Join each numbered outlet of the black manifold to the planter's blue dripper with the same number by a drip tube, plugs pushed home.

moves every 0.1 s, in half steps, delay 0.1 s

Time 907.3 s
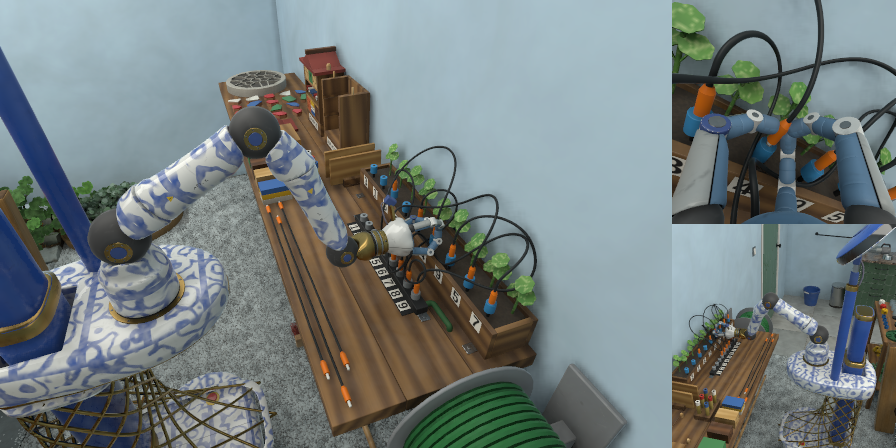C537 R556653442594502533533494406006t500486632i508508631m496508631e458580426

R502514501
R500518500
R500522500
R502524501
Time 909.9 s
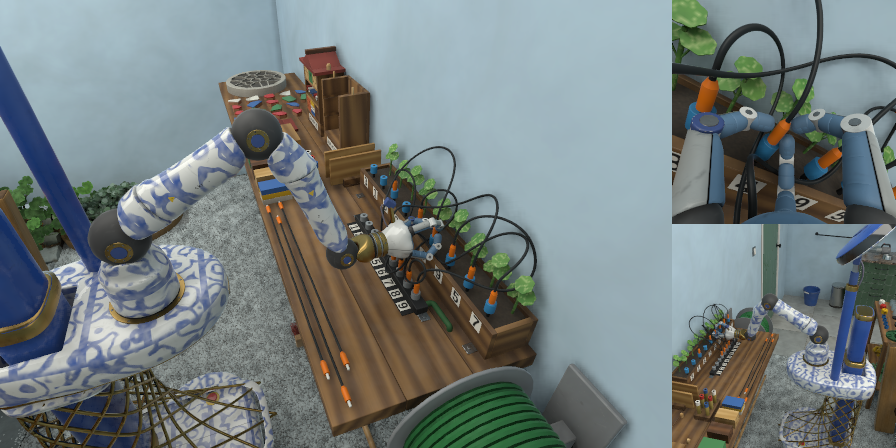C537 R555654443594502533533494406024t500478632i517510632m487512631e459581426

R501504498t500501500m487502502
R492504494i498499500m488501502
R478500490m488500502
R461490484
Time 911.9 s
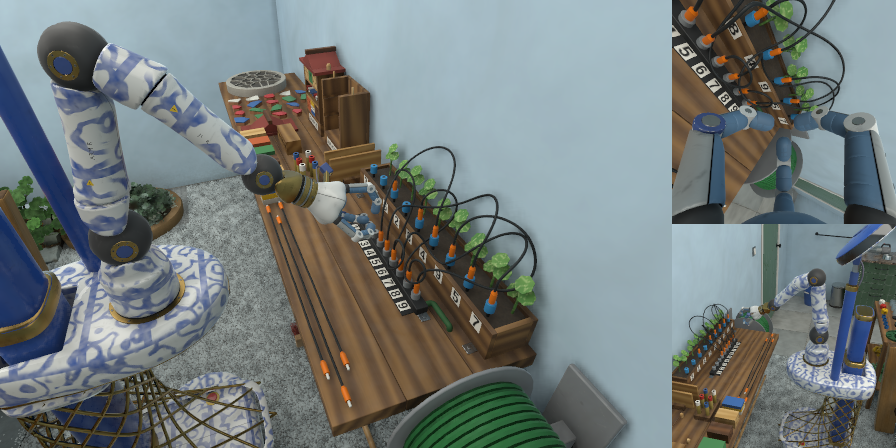C537 R512628416581557512551440438024t500479632i517510632m482510633e400539406

R477520418454494536500t500504498i493496497m507496496
R477522409456492537500t500497503i506503504m494504504
R476528402459486540500i505503503
R476538402464480543500
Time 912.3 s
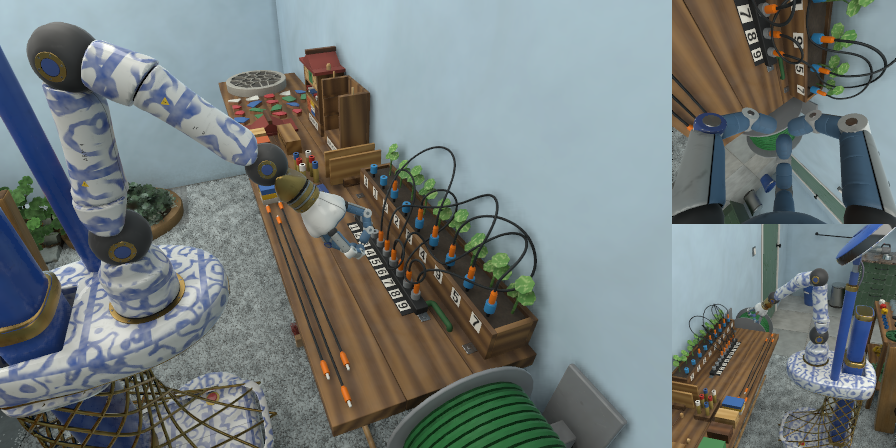C537 R506633399564576494569438463013t500483630i512507629m489506629e399539404

R476550406471474542500
R481566420478466541500
R487578438485462540500
R492584461493460539500
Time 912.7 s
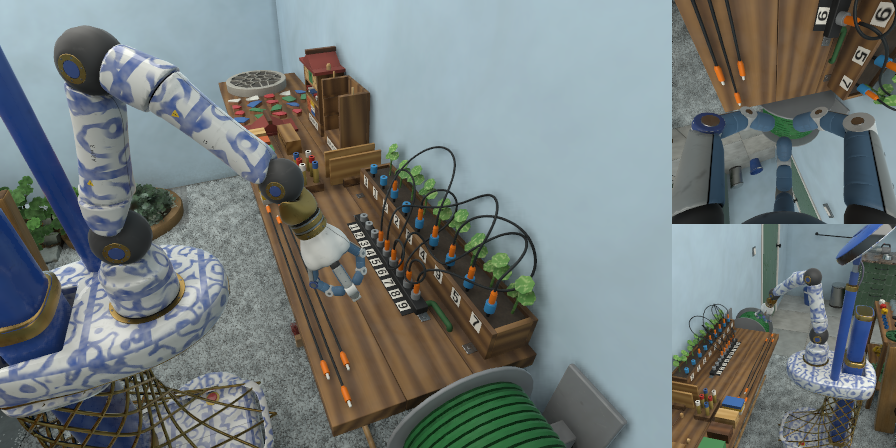C537 R500643379542590486590457490024t500480633i517510632m483510632e409541404

R496582480497458539500
R499580493501458540500
R501578498503462539500
R500572500503472530500
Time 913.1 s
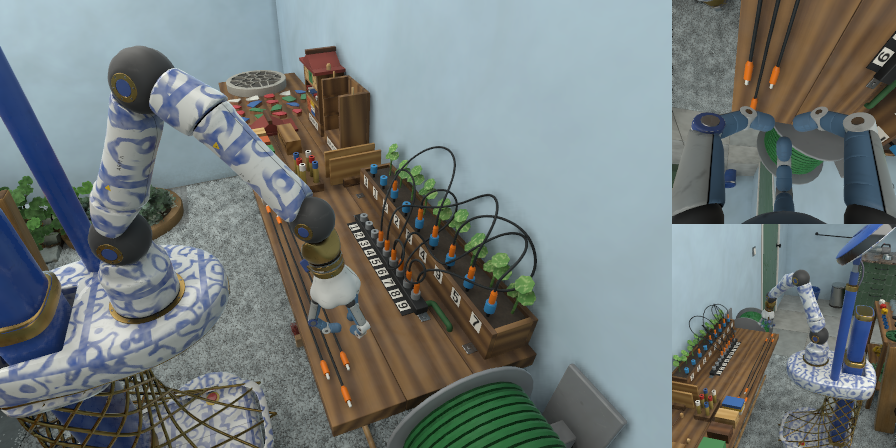C537 R498661374518598492597484520024t500480633i517510632m483510632e428548401

R500562500502482519500
R499548502500492509500
R500534500
R500516500
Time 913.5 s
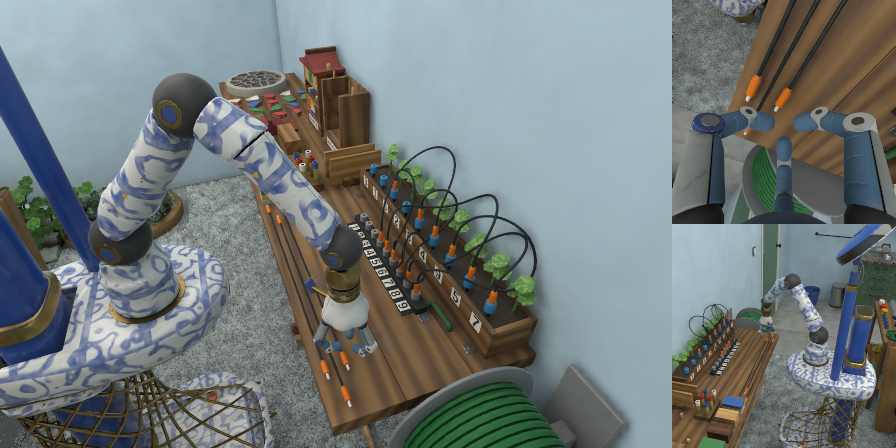C537 R498674374502600495594499534024t500480633i517510632m483510632e441557398

hold
R500500500
hold
hold
hold
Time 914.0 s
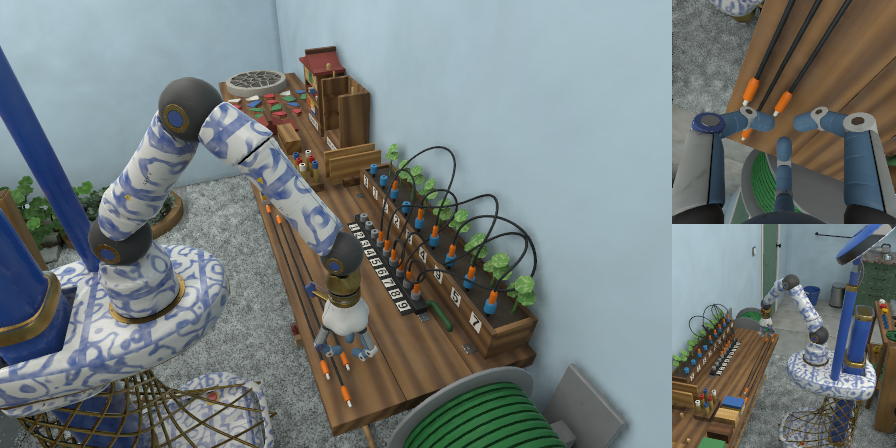C537 R498676374502600495594499534024t500480633i517510632m483510632e442558398

R497514507497500510500
R494530513493500519500
R496540513493500519500
R495542511495500515500
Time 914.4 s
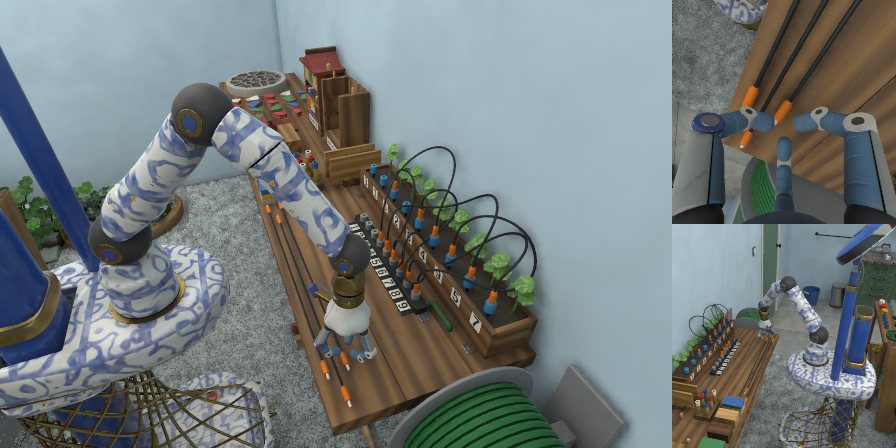C537 R497680376494600492594508533024t500480633i517510632m483510632e445560400

R497536507496500509500
R498526504
R500512500
hold
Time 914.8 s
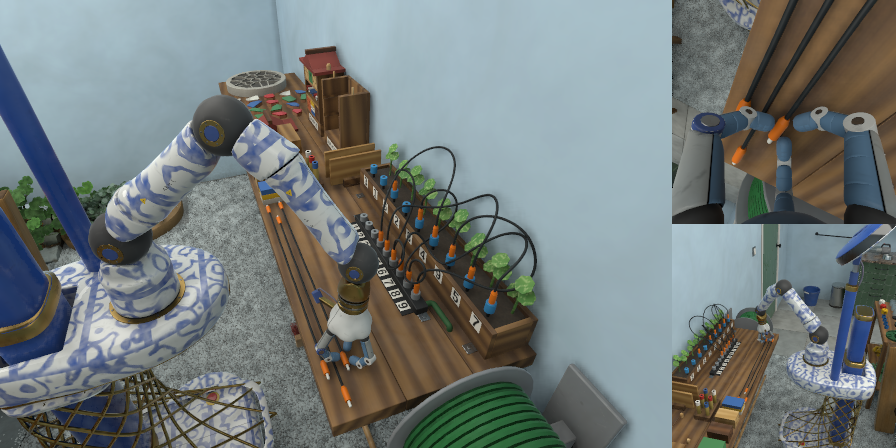C537 R496687377488599490593514533024t500480633i517510632m483510632e451566402

hold
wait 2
R500502500
hold
R500502500
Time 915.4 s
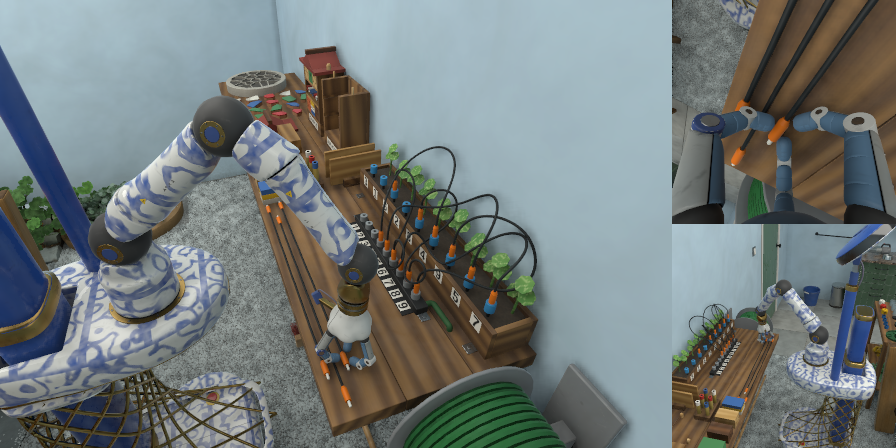C537 R496687377489599490593514533024t500480633i517510632m483510632e451566402

Rt500506500i496498500m504498500
hold
Rm504497500
Rt500499500i496498500m500499500
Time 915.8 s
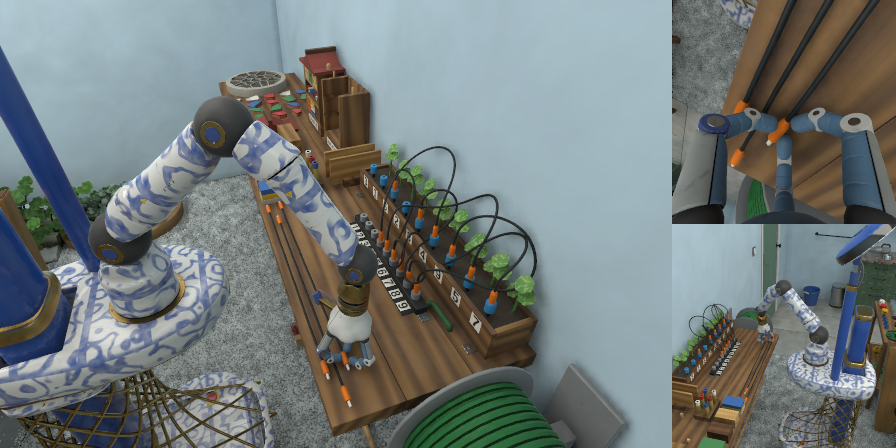C537 R496688377489599490593514533017t500484633i514508632m486509633e452567402

R498502499i496498500m499500500
Rt500500499i501500500m500499499
Rt500503498i499499499m503498498
Rt500506497i497498497m506496496
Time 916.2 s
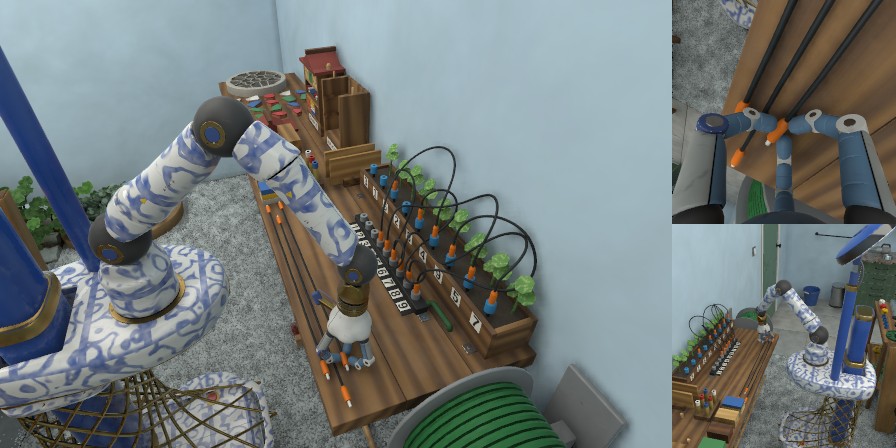C537 R496688377489599490593514533016t500483633i512508632m485509632e452567402

Rt500506497i495496496m507495496
R500502500
Ri495496497m506496497
R500502500
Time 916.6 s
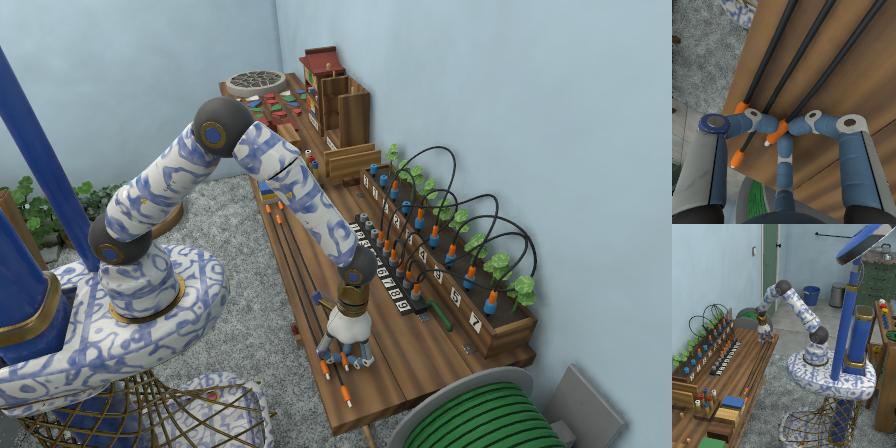C537 R496688377489599490593514533012t500485632i511507631m489508631e452567402

hold
Rt500505498i495496497m504495497
R500502500
hold
hold
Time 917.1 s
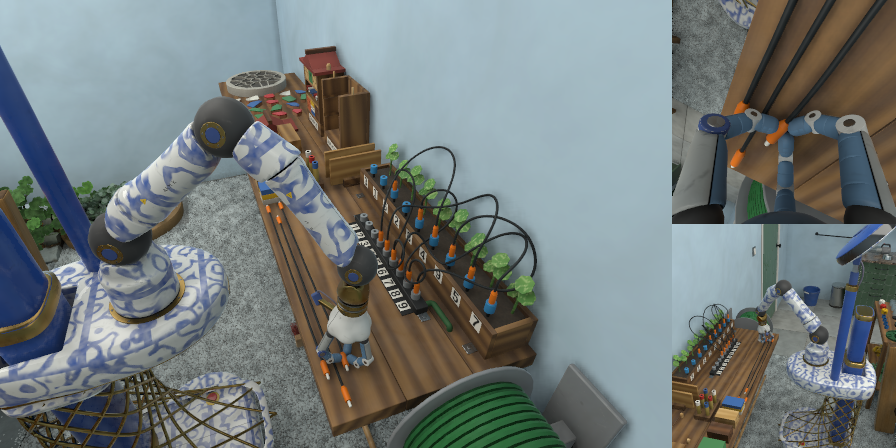C537 R496688377489599490593514533011t500485632i510507631m491508631e452567402

hold
R502490501t500512493i488492490m511491490
R504474502499502497500t500519486i479486479m520486479
R508456502494512484500t500524480i474483470m525483470
R511444501491522469500t500521485i478484476m519484477
R513442502490532462500t500517489i482486482m514485483
